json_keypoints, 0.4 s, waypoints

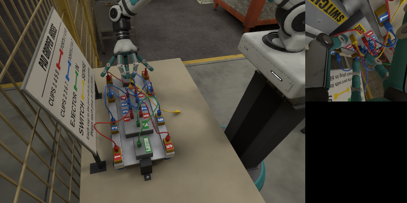R 648 -130 159, 0 61 -79, -1 79 61, 45, tips 0 -39 150, 112 -36 130, 15 21 147, -15 21 146, -113 -37 129. Base. Camera 695 519 668, -16 -67 -73, -97 22 1
{"arm": {"points": [647.7, -203.6, 253.4, 648.5, -155.4, 138.8, 648.1, -104.4, 178.5], "thumb": [0.0, -38.8, 149.9], "index": [111.6, -35.9, 130.5], "middle": [15.2, 21.1, 146.6], "ring": [-15.5, 21.2, 146.5], "little": [-113.2, -36.6, 128.8]}, "base": [0.0, 0.0, 0.000]}

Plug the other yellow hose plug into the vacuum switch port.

{"arm": {"points": [648.7, -222.6, 299.6, 649.0, -171.0, 187.6, 648.8, -126.5, 222.4], "thumb": [0.0, -26.9, 146.7], "index": [112.7, -37.0, 129.4], "middle": [14.9, 20.8, 146.6], "ring": [-15.6, 21.2, 146.4], "little": [-112.7, -36.7, 129.2]}, "base": [0.0, -0.1, 0.000]}
